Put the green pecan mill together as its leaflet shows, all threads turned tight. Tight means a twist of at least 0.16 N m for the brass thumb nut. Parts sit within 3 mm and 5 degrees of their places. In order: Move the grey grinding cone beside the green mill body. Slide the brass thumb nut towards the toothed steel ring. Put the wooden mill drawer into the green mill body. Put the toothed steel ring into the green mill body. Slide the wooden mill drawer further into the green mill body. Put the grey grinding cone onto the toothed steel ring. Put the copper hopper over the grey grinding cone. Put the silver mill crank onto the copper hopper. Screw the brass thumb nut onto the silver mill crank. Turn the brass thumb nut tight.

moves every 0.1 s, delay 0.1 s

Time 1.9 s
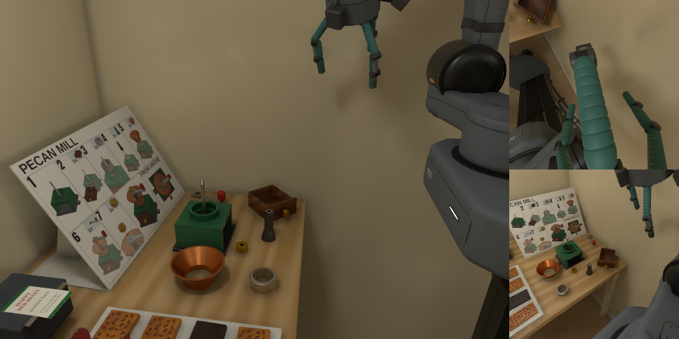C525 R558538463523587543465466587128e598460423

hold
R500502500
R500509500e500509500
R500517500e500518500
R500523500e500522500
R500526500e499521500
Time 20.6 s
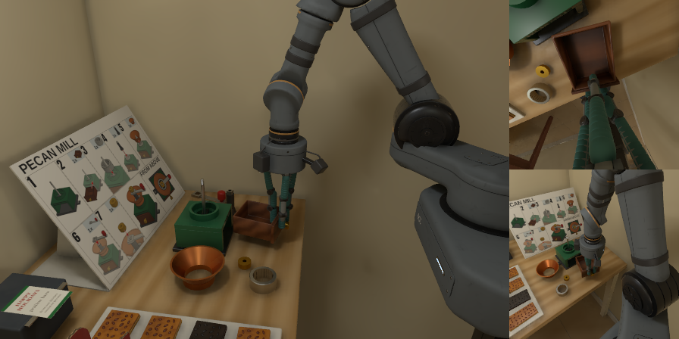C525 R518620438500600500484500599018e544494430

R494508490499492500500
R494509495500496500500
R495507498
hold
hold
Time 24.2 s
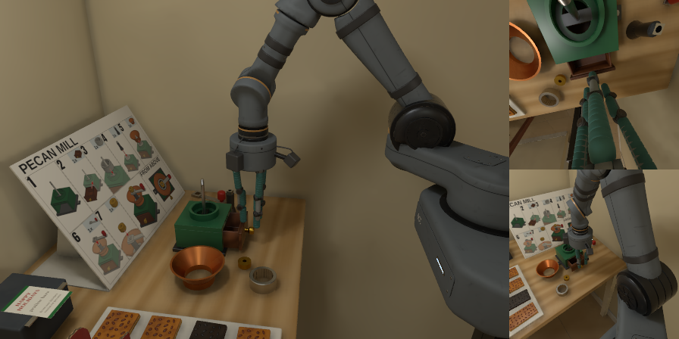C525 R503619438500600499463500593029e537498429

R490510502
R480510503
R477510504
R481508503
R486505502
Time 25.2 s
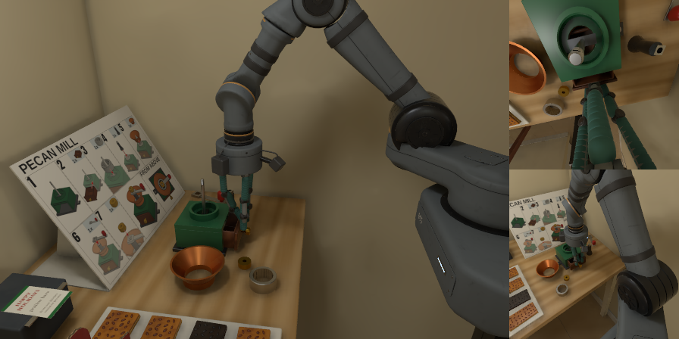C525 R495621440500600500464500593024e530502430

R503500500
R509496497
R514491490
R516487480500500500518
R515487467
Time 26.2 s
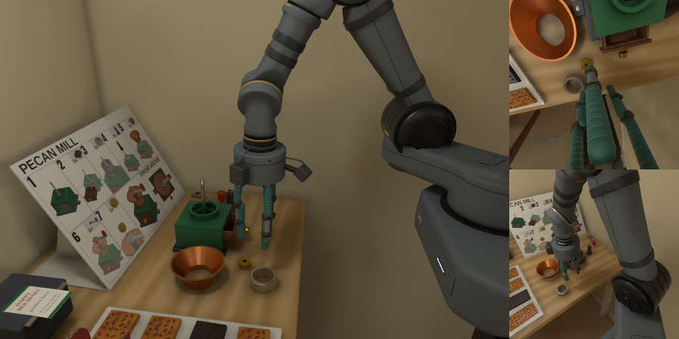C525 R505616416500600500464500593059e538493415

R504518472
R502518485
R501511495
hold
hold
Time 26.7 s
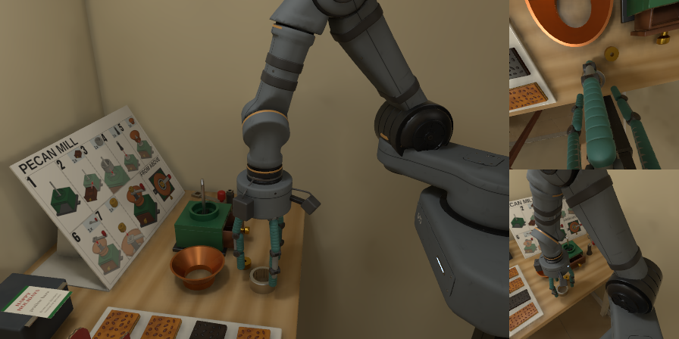C525 R507625403500600500463500593076e531497406

hold
R499506499
R499512498500501501500
R500513499
R501510500500500500500
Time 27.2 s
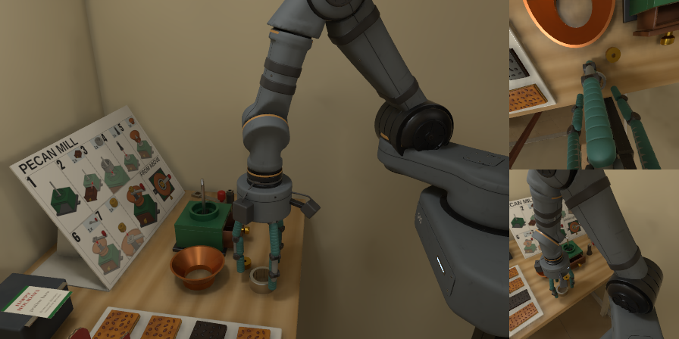C525 R507628402500600500464500593076e528499406

R501505500
R500502500
hold
R500500500500500500460
R500500500500500500460
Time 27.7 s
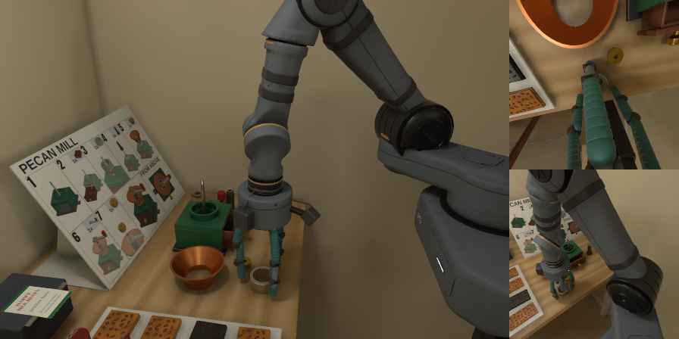C525 R507630402500600500464500593076e527500405

R499500500500500500460
R499500500500500500460
R500500500500500500460
R501500500500500500490
R500500500500500500490
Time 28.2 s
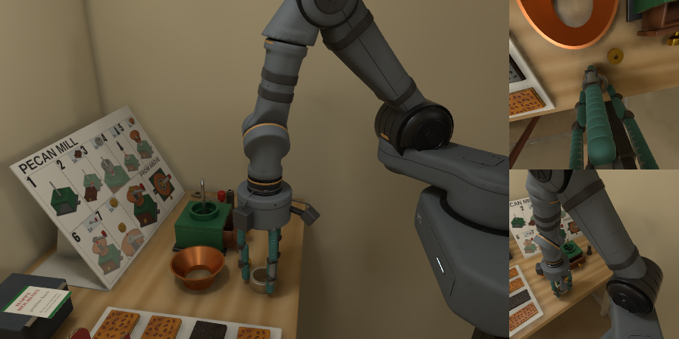C525 R507630402500600500464500593055e527500405

R500500500500500500490
hold
hold
hold
hold
R499489502500499500500
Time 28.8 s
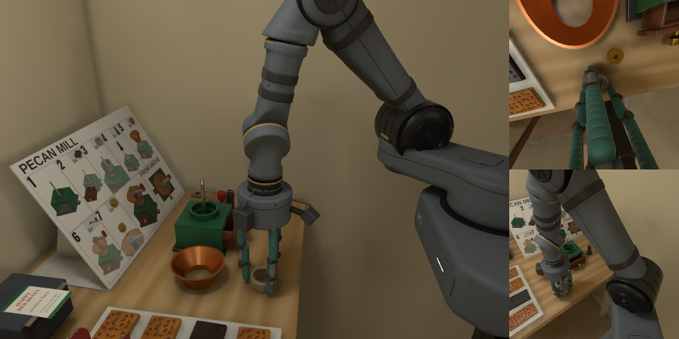C525 R507630402500600500464500593054e527500405

R496477505500497500500
R490467512500494500500
R485462519500492500500
R480461524500489500500
R478463526501488500500
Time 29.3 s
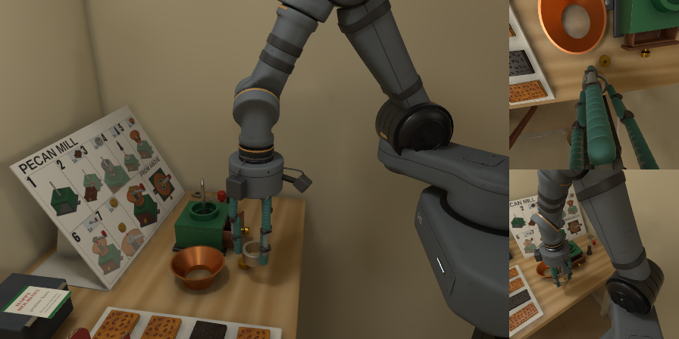C525 R502615408500600499455501589054e536494410

R477464528501487500500
R476465529501486500500
R475466530500486501500
R475468530500486501500
R474470531501485500500
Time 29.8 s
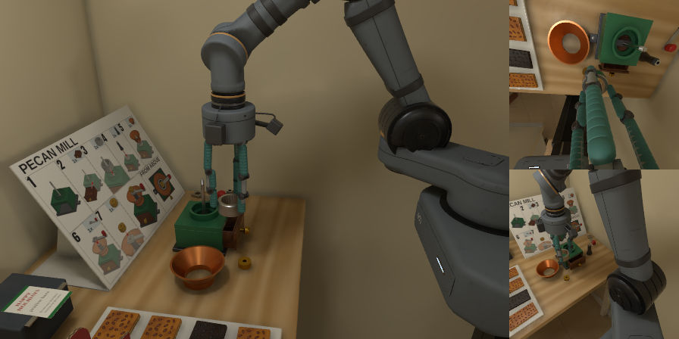C525 R489595424500600499433501575054e540491417

R473472531501484500500
R473476531501485501500
R475482530501486501500
R480494525500488501500
R485507517500491501500
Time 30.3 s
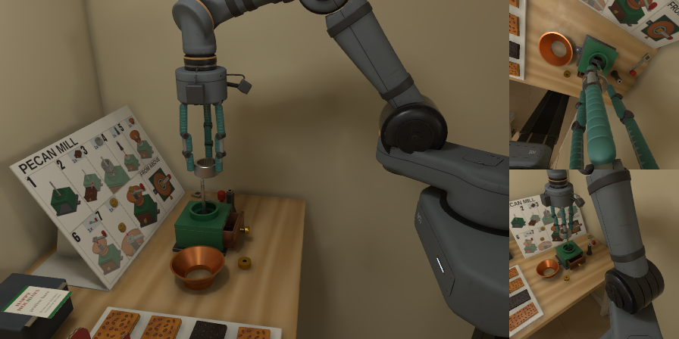C525 R475583440500600499416501554054e532496424

R491521508501495501500
R496532502
R500538500
R501537500
R500530500
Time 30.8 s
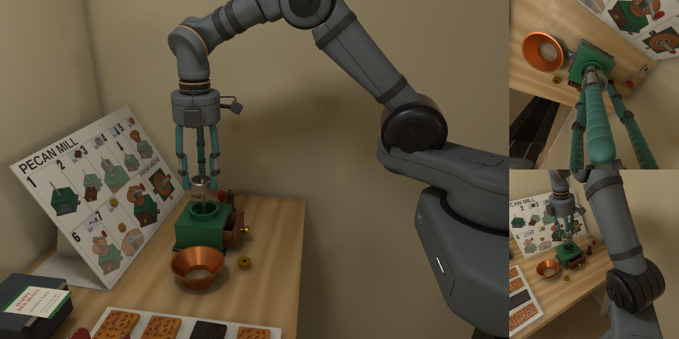C525 R472600444500600500412500548054e525504428

R500521499
R500512499
hold
hold
hold
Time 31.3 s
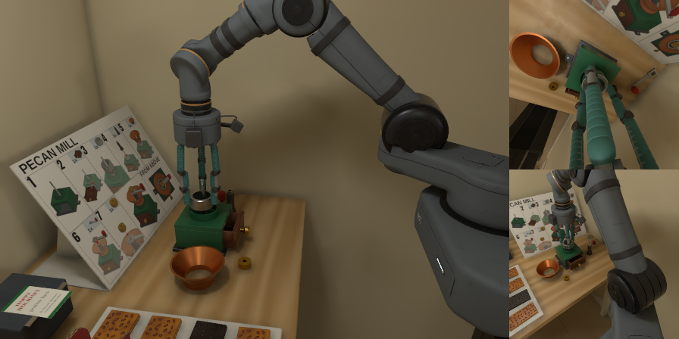C525 R472606443499600499412500548054e523506428

R501500500
hold
R503501499
R504503499
R503506499
R501508499
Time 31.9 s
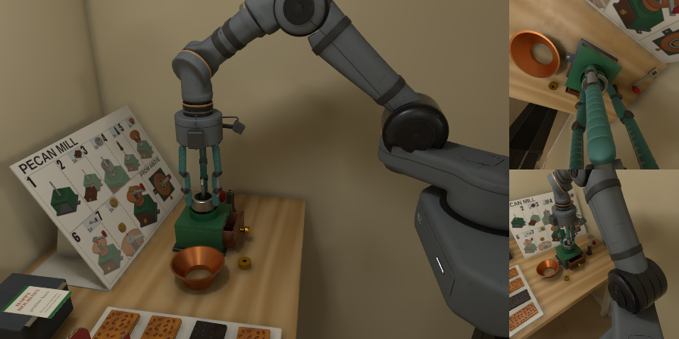C525 R473608443499600500412500548054e523506428

R500510499
R501511500
R500506501
R501502500
hold
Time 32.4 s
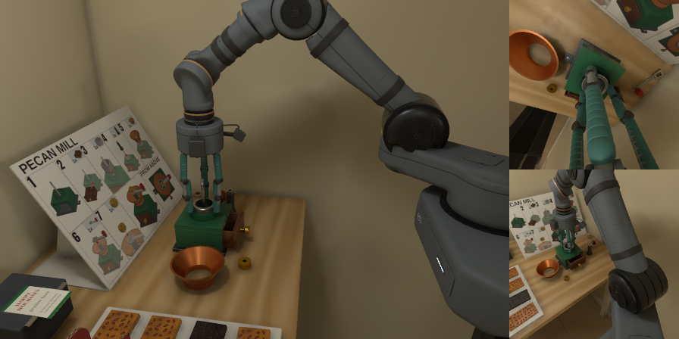C525 R473611443499600500412500548054e522507429

hold
R501503500500500500513
hold
hold
hold
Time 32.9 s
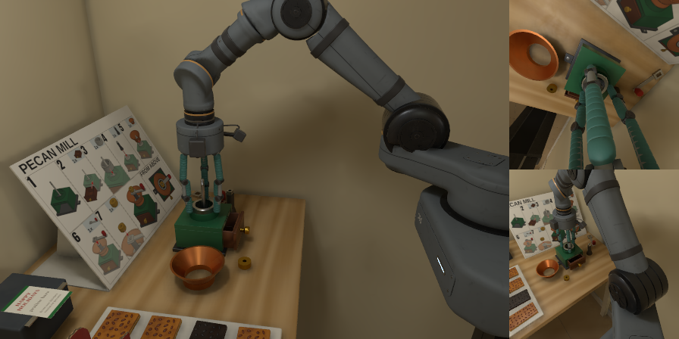C525 R473612443499600500412500548061e522507429

hold
hold
R501496500
R502487500
R508482499501497501497
